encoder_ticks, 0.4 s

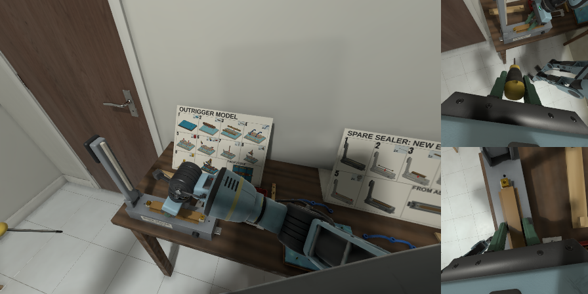R joints 55 2 -61 81 -139 78 -3, 459 96 76, 18 37 -91, 90 -43 0, 34. L joints 100 100 -74 127 -67 78 -27, 316 390 352, 27 -39 -88, -82 -57 0, 33. Torso joints 508. Base. Head -10 41. Camera 108 -15 642, 74 -14 -66, -18 -98 0
2669,2072,1355,2973,468,2936,2012,34,3188,3186,1211,3493,1285,2937,1741,33,508,0,0,2048,1930,2514

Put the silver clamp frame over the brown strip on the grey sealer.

2678,2073,1373,3003,473,2974,2019,34,3187,3186,1210,3493,1284,2936,1741,0,509,0,0,2048,1929,2514
